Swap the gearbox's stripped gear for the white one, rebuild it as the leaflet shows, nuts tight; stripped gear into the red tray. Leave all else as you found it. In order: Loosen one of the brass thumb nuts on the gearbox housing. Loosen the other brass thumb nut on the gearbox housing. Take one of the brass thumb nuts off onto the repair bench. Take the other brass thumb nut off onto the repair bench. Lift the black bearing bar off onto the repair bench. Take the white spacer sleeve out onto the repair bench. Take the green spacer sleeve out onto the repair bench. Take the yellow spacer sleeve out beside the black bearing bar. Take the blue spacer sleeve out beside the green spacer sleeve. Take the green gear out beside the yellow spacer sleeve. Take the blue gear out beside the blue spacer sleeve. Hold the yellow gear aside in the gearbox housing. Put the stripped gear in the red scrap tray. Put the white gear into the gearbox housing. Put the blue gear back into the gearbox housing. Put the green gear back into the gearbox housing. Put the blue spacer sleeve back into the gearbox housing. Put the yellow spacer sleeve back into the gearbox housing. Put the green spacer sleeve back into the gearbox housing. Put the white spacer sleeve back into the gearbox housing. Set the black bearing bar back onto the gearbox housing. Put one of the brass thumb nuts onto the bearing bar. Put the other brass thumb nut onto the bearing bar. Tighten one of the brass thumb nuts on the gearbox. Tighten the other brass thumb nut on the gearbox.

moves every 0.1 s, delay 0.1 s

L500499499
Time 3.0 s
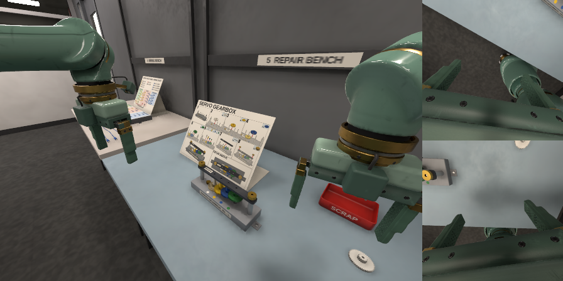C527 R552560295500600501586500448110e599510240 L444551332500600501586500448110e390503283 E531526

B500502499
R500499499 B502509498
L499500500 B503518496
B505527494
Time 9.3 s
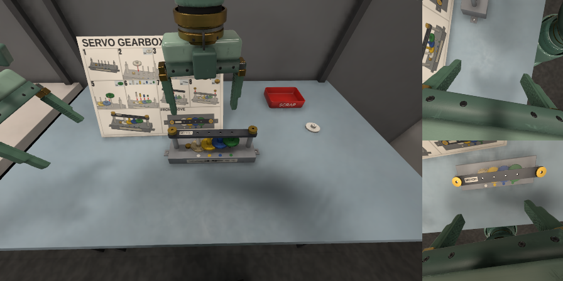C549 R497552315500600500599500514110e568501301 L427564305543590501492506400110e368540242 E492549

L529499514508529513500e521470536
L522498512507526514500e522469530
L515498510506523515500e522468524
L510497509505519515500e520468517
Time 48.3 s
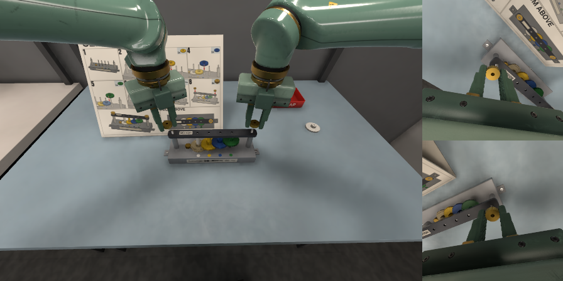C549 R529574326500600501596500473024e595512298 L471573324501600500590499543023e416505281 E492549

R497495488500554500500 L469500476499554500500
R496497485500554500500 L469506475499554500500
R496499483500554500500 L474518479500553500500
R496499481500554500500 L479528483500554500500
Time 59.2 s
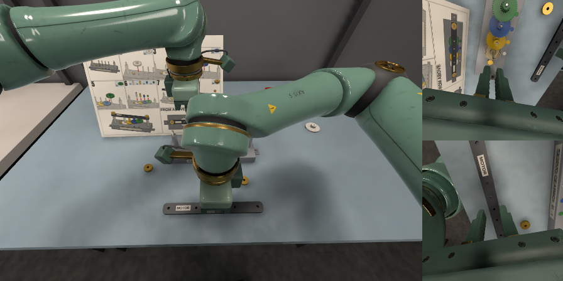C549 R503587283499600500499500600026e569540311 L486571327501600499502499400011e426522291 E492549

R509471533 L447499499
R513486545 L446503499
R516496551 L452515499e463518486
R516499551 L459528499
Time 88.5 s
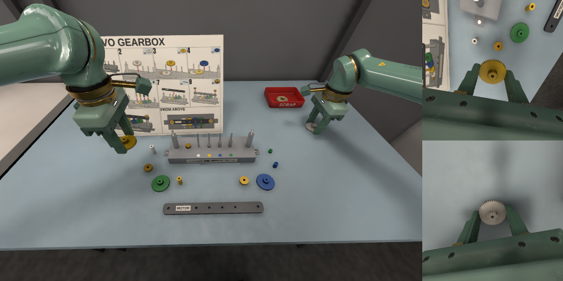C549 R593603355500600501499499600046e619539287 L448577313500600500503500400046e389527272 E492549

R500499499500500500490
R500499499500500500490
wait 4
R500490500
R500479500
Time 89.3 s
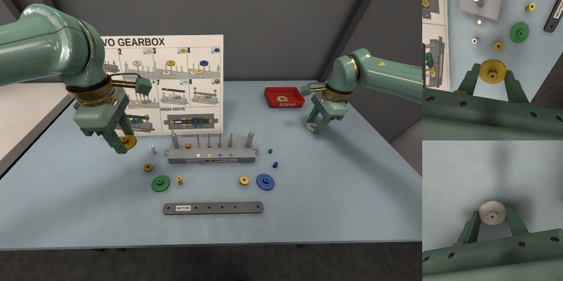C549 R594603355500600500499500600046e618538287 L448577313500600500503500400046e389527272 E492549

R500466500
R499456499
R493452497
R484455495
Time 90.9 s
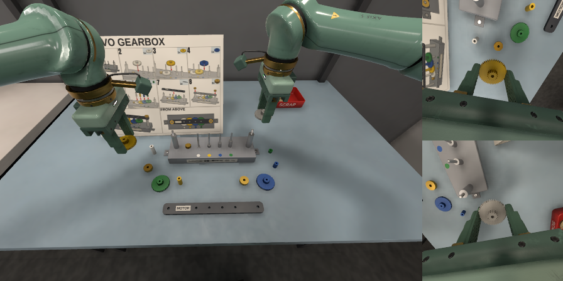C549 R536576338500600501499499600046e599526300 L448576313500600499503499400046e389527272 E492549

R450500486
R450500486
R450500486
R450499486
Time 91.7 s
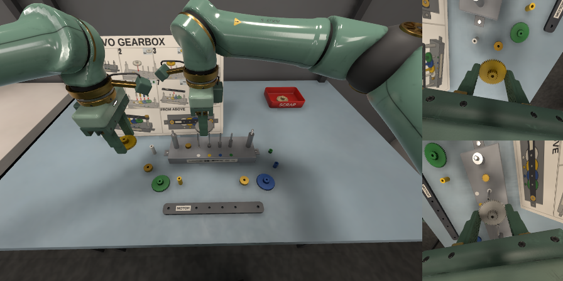C549 R494576327500600500499500600046e566527310 L448576313500600500503500400046e389527272 E492549

R494507498
R498502499
hold
hold
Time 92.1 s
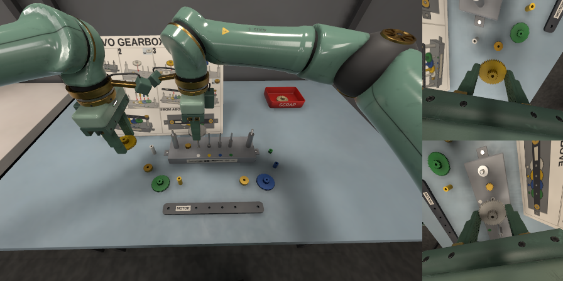C549 R491579326499600500499500600046e562529311 L448576313500600500503500400046e389527272 E492549

R501501500
R501503500
R501505499
R500505499
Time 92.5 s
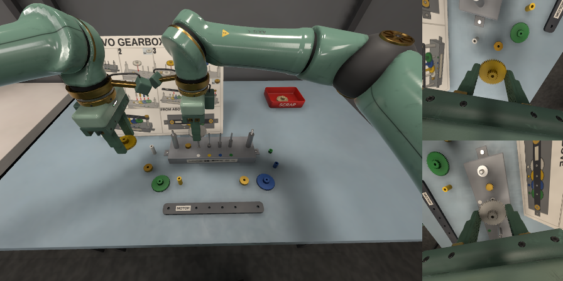C549 R491580326500600500499500600046e562529311 L448576313500600500503500400046e389527272 E492549

R500504499
R500503500
hold
hold
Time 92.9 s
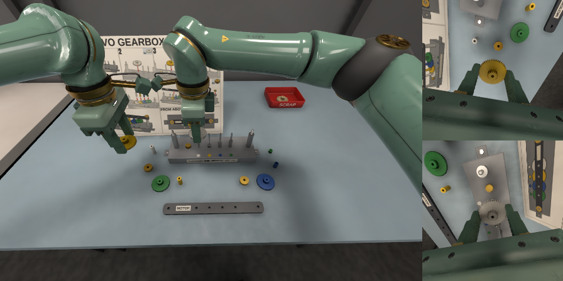C549 R491582326500600500499500600046e562530311 L448576313500600500503500400046e389527272 E492549

hold
R500509499
R500519499
R501525499
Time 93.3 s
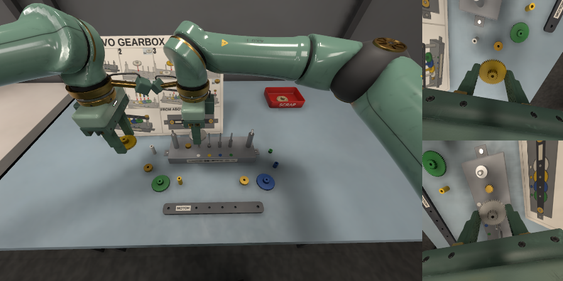C549 R491585326500600500499500600046e562531311 L448576313500600500503500400046e389527272 E492549

R501526499
R500520499
R500513499
R500506499
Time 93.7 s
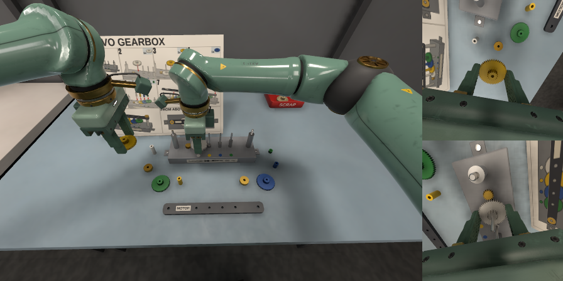C549 R491594326499600500499500600046e562538311 L448576313500600500503499400046e389527272 E492549

R501502499500500500514
hold
hold
hold
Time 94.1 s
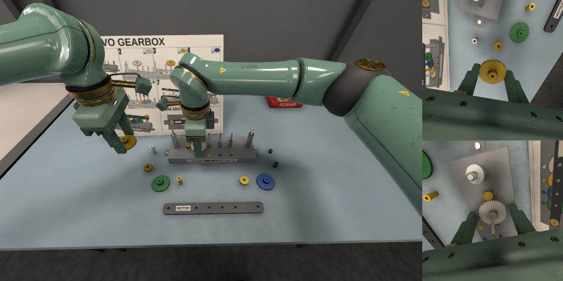C549 R492595326499600500499500600060e563539311 L448576313500600500503500400046e389527272 E492549

R500497499
R500489499
R500479500 L502499500
R500466500 L510499502
R502458498500499500504 L520499504
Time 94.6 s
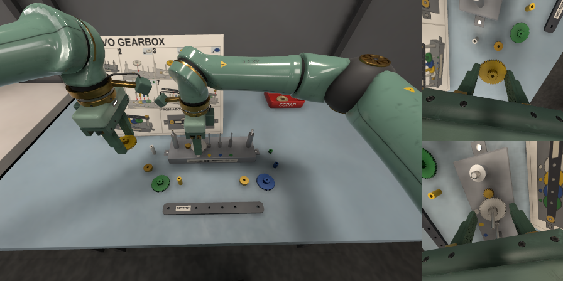C549 R492591326499600500499500600060e563536311 L448576313500600499503499400046e389527272 E492549

R514464491 L533499508
R528475484 L544499511
R539488480 L551499513
R543496477 L553499513
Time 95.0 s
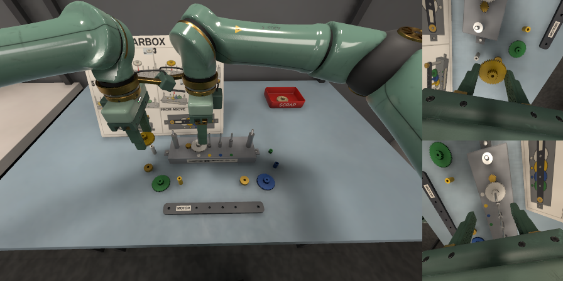C549 R497577323499600501498499600064e569528310 L461576317500600499503499400046e400526280 E492549

R545499476499501500500 L553500513
R545499475 L552500513
R545500475 L552500512501501499500
R545502476 L548501511
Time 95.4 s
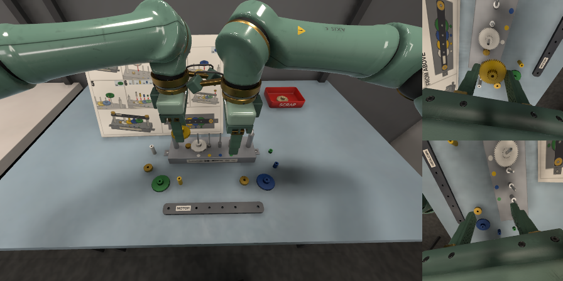C549 R516575313499600501499499600064e588528306 L483576323500600499503499400046e420524290 E492549

R543508476 L535505508
R539516478 L519509504
R528528484 L507507502
R518536490 L502503501
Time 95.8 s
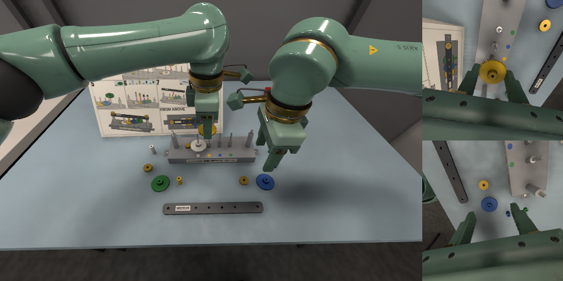C549 R534579303499600501499499600064e606531297 L498579326500600499502499400046e435526293 E492549

R508532495
R503522497 L500499499
R500511498
R500503499
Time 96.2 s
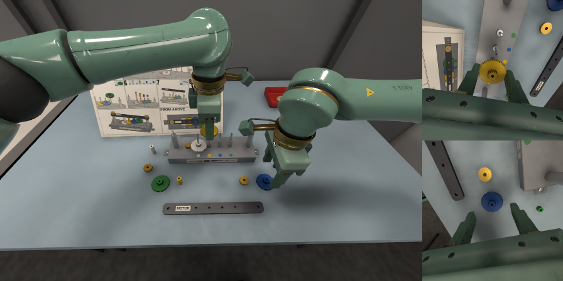C549 R539592301499600500499500600064e611539294 L499580327500600500502500400046e435527293 E492549

R500500500
hold
R500501499
R500511499 L500502500
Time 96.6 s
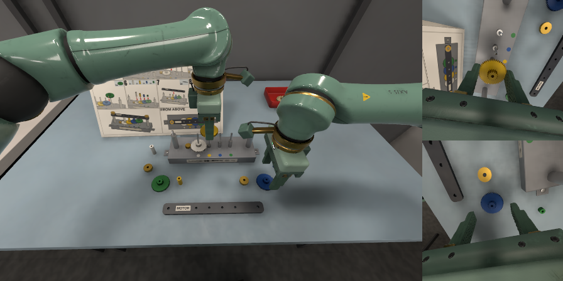C549 R539593301499600500499500600064e611539294 L499579327500600500502500400046e435527293 E492549

R500521499 L500504500
R500523499 L500505500
R500519499 L500504499
R500511499 L500504499
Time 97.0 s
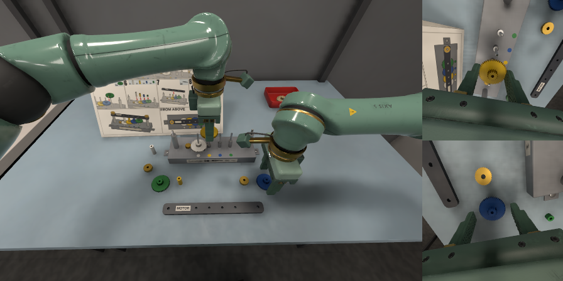C549 R539601301499600500499500600064e611543294 L499581327500600500502500400046e435528293 E492549

L500503499
L500502499
hold
hold
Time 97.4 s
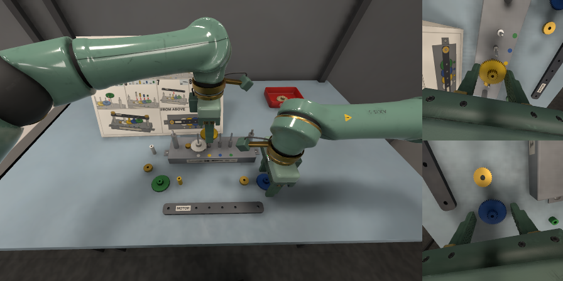C549 R539603301499600500499500600064e611545294 L499582327500600500502500400046e435529293 E492549

R500499500501500500460
R500499499501500500460
R500499499500500500460
R500500499500500500490
R500500500500500500490
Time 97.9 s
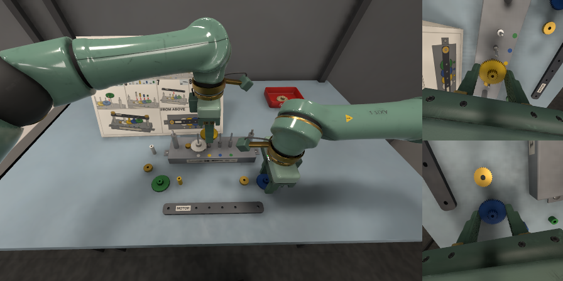C549 R539603301499600501499499600046e611545294 L499582327500600500502500400046e435529293 E492549

R500499499500500500490
hold
hold
R500500500
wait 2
L500508499
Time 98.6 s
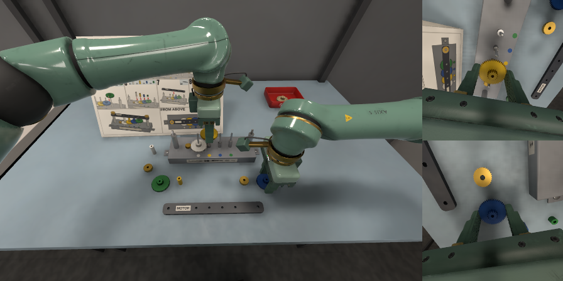C549 R539603301499600501499499600046e611545294 L499582327500600500502500400046e435529293 E492549

L500516499
L500521499
L500521499
L501517499
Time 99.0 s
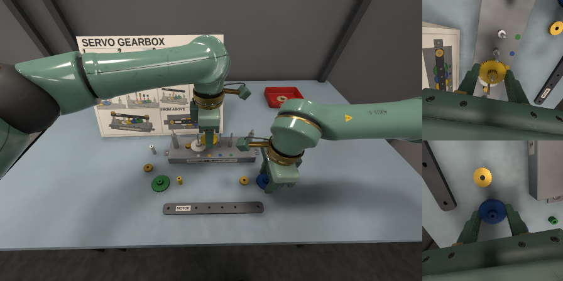C549 R539603301499600501499499600046e611545294 L499588327500600500502500400046e435533294 E492549

L500511499
L500505499
R500498499 L500501499500499500514
R500490499
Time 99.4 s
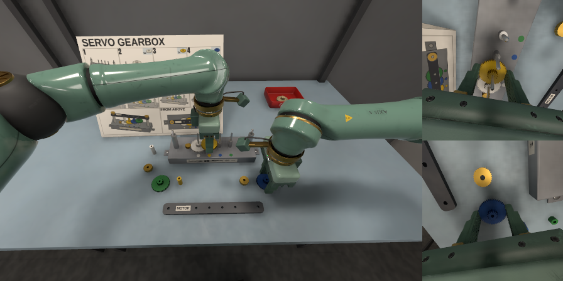C549 R539603301499600501499499600046e611545294 L499594327500600500502500400046e435536294 E492549

R500479500e499486501 L500499499
R500465500e501478500 L500490500
R498455500 L500479500
R493451504 L500467499
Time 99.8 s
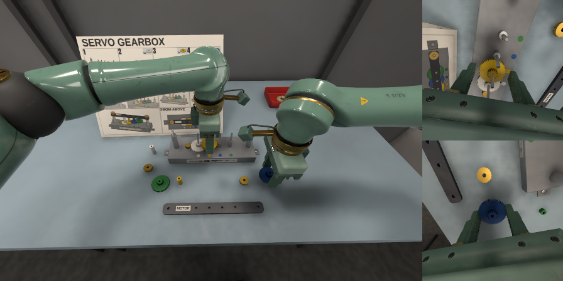C549 R539592301499600501499499600046e611540294 L499591327500600500503500400060e435535294 E492549

R486455511 L497461497500500500504
R474469521 L485467488
R464485529 L472481478
R458495534 L463492472
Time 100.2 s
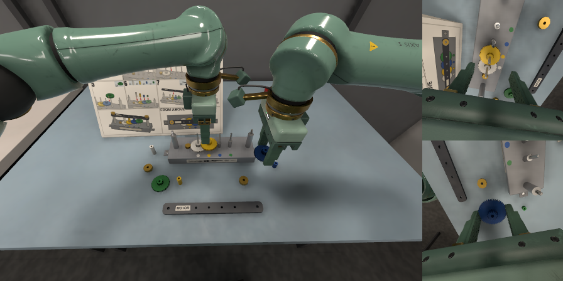C549 R533577306499600501499499600046e604530298 L496579325500600500503500400064e432526293 E492549

R458499535 L461497469
R459501533 L461500468e455501485
R462502530 L461502468
R473507522 L463509470
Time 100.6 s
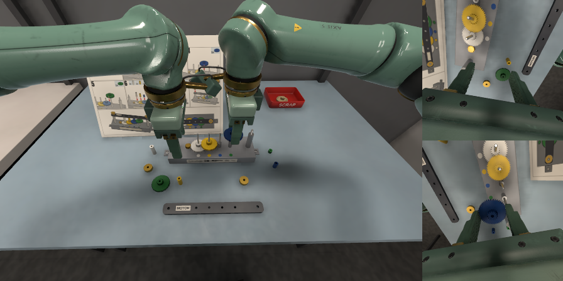C549 R513576321500600500499500600046e586528307 L479577311501600501503501400064e413523287 E492549

R485511513 L466517472
R495509505 L476528479
L486536487
R500500500 L494532494
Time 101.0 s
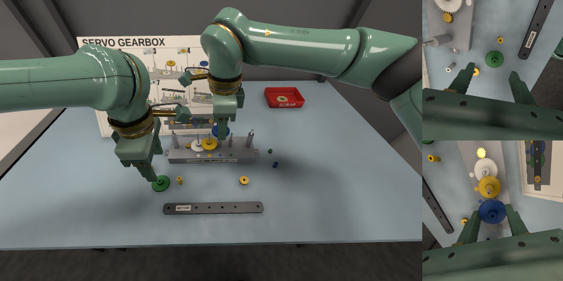C549 R508579326499600500499500600046e578530309 L466586301500600500503500400064e398528280 E492549

L498522498
L499511499
L500503499
hold
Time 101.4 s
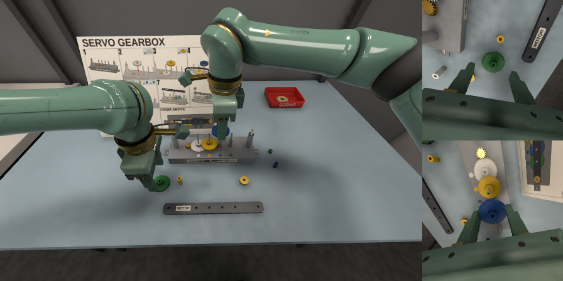C549 R508579326499600501499499600046e578530309 L465594300500600500503500400064e397535280 E492549

hold
R500502499 L501511499
R500504500 L501521498
R500505500 L500524499
R500504499 L500519500500501500500
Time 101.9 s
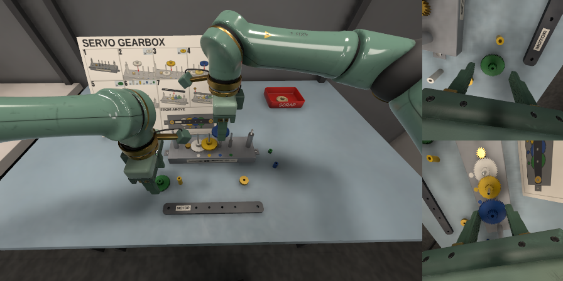C549 R508580327499600501499499600046e578530309 L466599300500600500503500400064e397538280 E492549

R500504499 L500511499
R500503499
R500502499
hold
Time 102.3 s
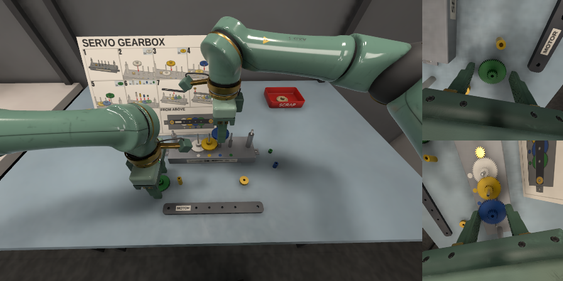C549 R508582326499600500499500600046e578532309 L465604300499600499502499400064e397542280 E492549

hold
L500499500500500500460
L500499500500500500460
L500499499500500500460
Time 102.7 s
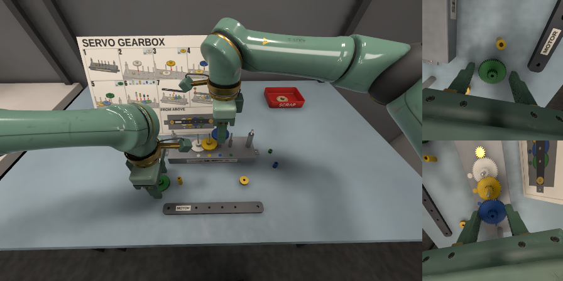C549 R507582326499600501499499600046e578532309 L465604300500600499502499400055e397542280 E492549

L500500499500500500490
L500500499500500500490
L500500499500500500490
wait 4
R500506500
R500513499
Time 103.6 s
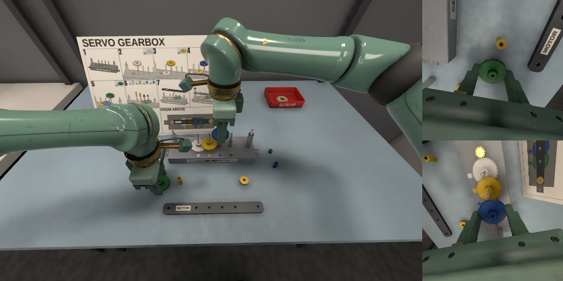C549 R507582326499600501499499600046e578532309 L465604299500600499502499400046e397542280 E492549

R500517499
R500517499
R500513499
R500509499
